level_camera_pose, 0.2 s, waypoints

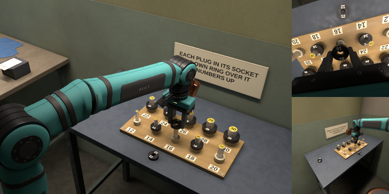R 116 736 875, 0 100 -1, -83 0 56, 44. Camera 830, 0 58 82, 100 0 0
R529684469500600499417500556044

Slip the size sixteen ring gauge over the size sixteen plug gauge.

R529685469500600500417500556039
